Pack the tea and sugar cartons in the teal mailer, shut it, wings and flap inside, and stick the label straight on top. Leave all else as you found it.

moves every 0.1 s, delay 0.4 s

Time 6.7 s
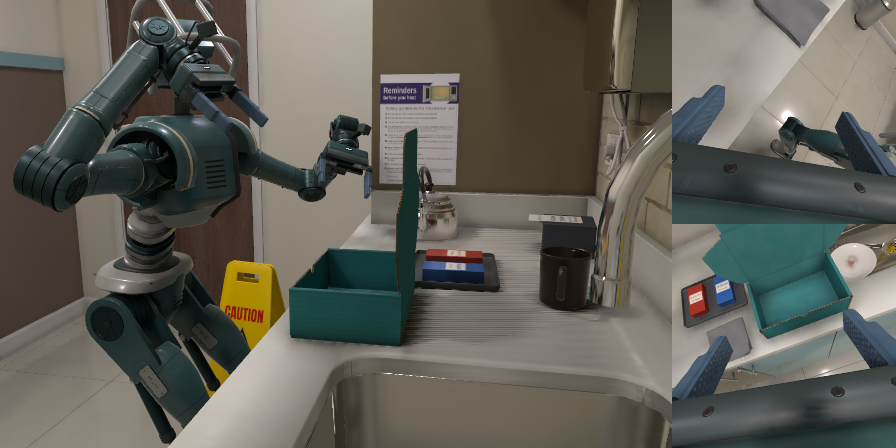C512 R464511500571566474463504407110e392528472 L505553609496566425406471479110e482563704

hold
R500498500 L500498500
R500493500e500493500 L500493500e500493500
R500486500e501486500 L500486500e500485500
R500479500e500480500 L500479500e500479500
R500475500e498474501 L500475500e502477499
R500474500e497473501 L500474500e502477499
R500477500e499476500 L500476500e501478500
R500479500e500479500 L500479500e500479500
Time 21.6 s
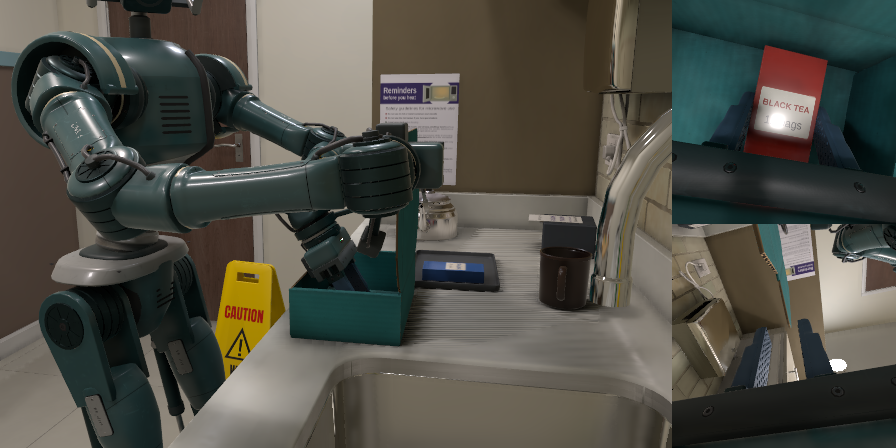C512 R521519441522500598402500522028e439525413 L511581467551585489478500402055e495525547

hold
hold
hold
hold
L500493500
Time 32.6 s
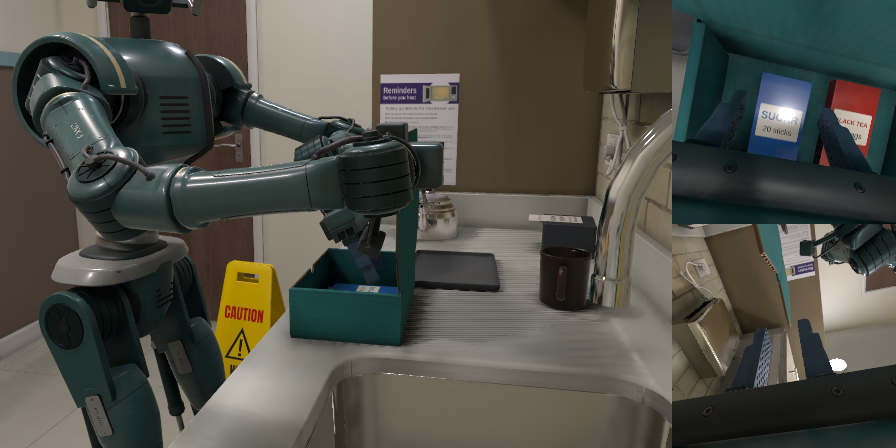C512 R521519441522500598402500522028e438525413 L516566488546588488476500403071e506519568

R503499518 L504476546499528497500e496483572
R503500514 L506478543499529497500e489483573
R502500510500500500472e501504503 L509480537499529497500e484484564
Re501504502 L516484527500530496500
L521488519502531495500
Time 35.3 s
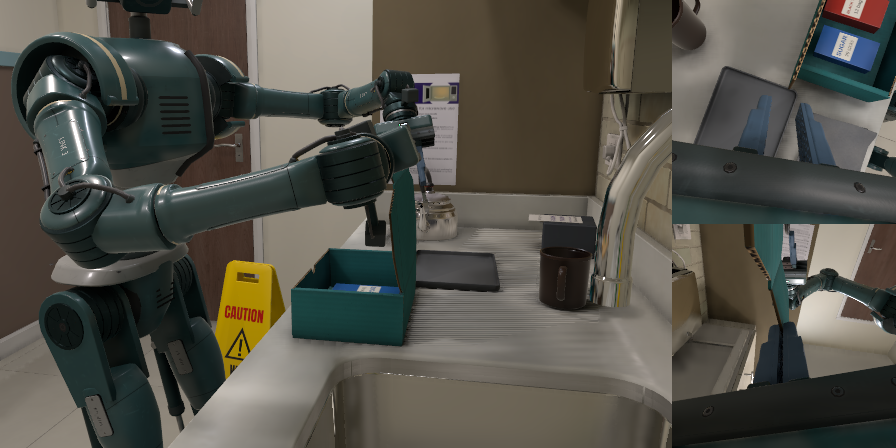C512 R513519455522499598416550520002e427536412 L536538524511584447402517506026e500504622

R488516503489500454500
R492516503489500454500 L500501501
R498516502489500455500
R501515500490500455500
R505513499490500455500
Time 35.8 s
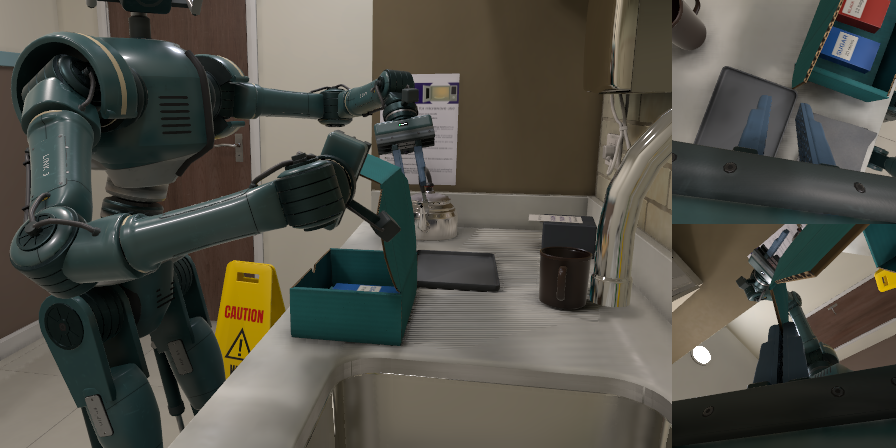C512 R503526457522500597478597505002e419545416 L536538524511584447402517506026e500504622

R507512499490501455500
R509510499490501458500
R509508499492501463500
R508506499494501471500
R505503499496501481500
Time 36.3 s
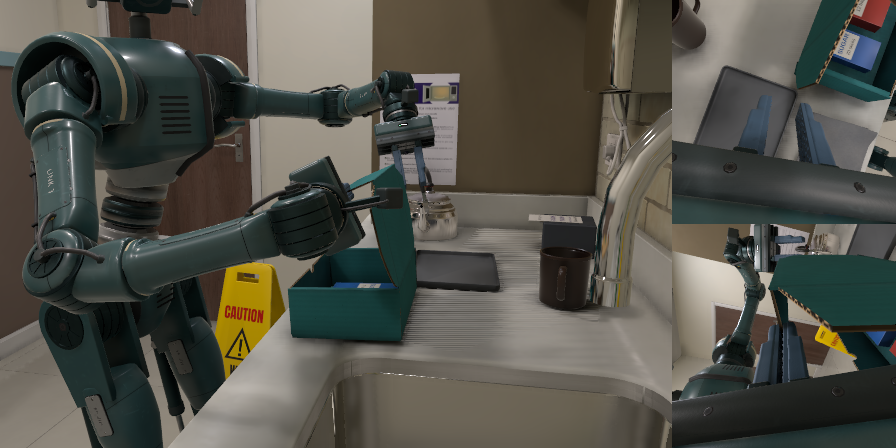C512 R503534457521500598555583488002e422551423 L536538524511584447402517506026e500504622

R502500500499500496500
R499497500503500510500
R497494500506500523500
R497491501508500533500e495496493
R498488501509500540500e496494492
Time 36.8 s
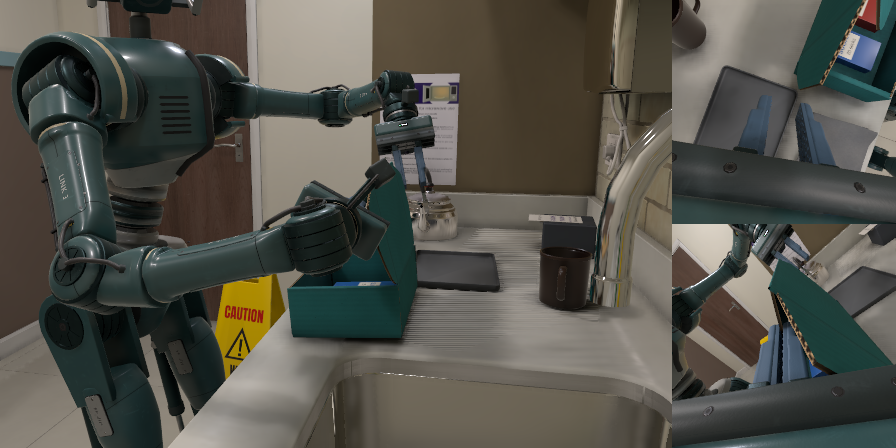C512 R507537456522500598587545480002e425552426 L536538524511584447402517506026e500504622

R500486500510500543500
R502485499510500543500
R505484499510500542500
R507484498509500540500
R508486498508500537500
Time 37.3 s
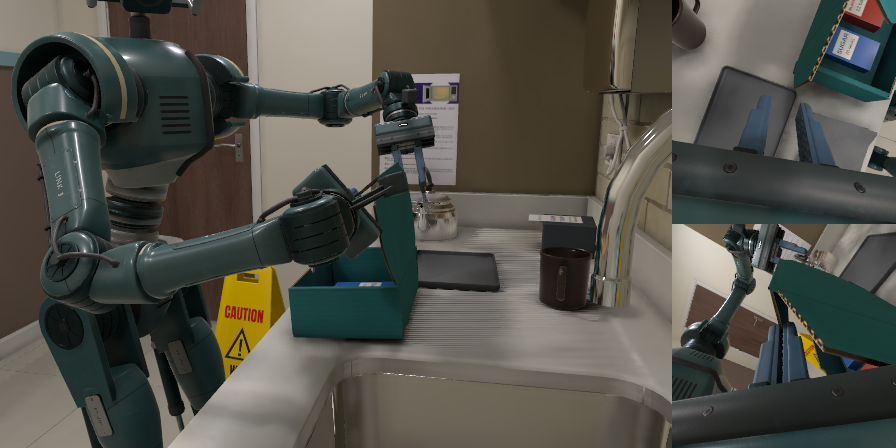C512 R506533456522500598551585488002e423550422 L536538524511584447402517506026e500504622

R506490498506500528500
R505493499504500518524
R502496499503500509500
hold
hold
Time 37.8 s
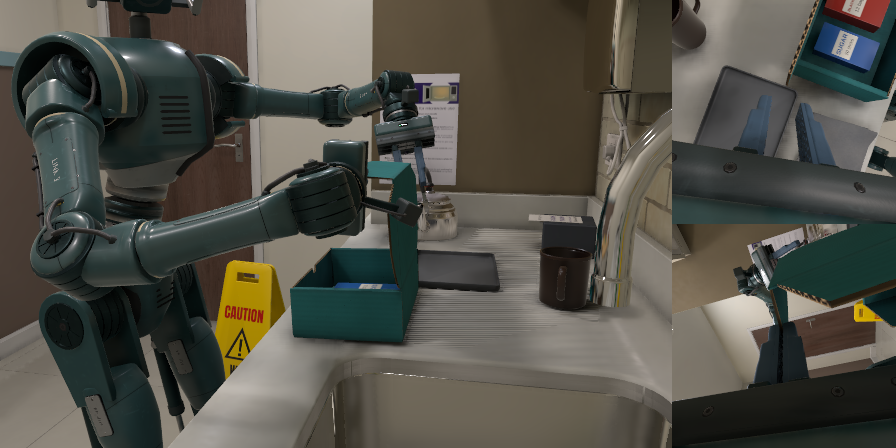C512 R509526456522500597483598504002e425543416 L536538524511584447402517506026e500504622

hold
hold
hold
hold
R499500495
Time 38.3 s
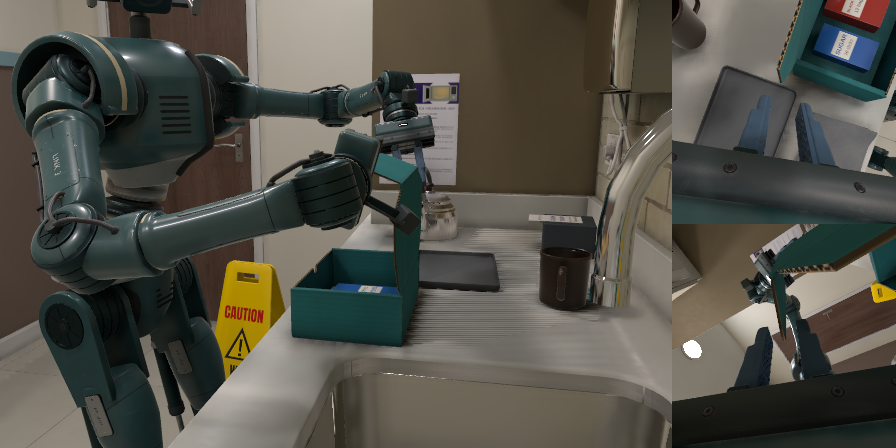C512 R510524455522499597471596507026e426542416 L536538524511584447402517506026e500504622

R498500488
R495500479499500497500
R494500474498500492500
R494499475496500482500
R495500479493500471500
R496500484491500462500
R498501487489499457500
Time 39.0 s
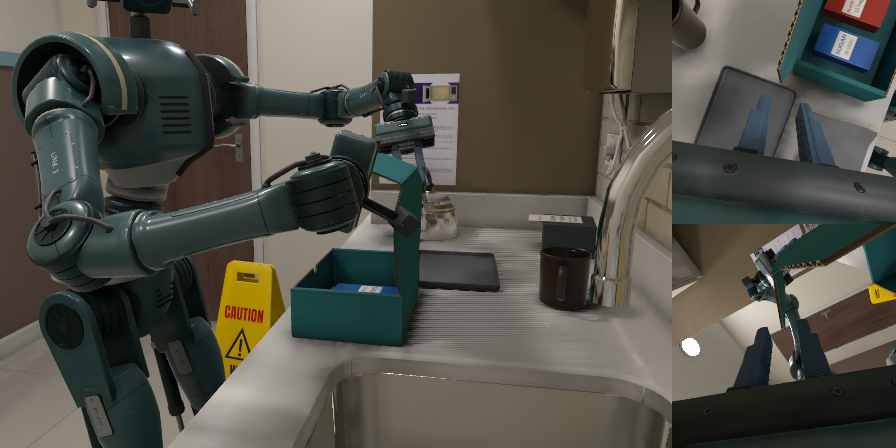C512 R508524448522500597476597506026e425540414 L536538524511584447402517506026e500504622

R500503488485497456500
R503506488480496459500
R506509487473494464500
R509512485466492468500e512472489
R511513483463492470500e506467484
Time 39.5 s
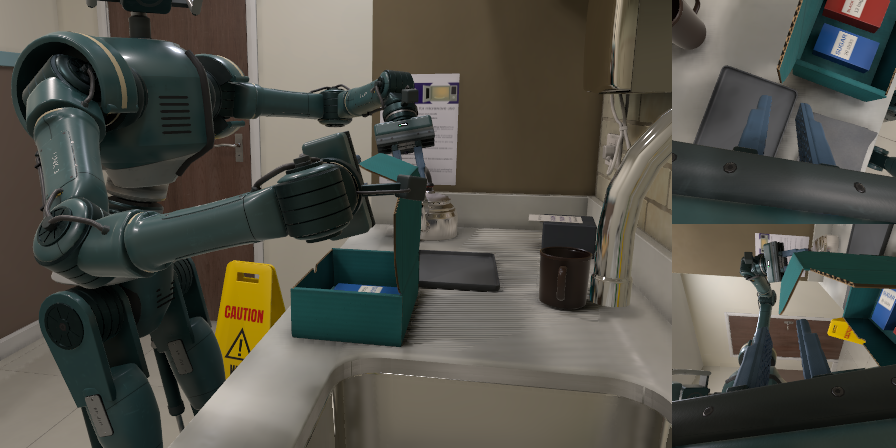C512 R506525439521503598541591489026e428539415 L536538524511584447402517506026e500504622

R512514482462492471500e501473487
R513513481463493472500e498483491
R513512482466493475500e495490493
R511509486474495481500
R507505491483497487500
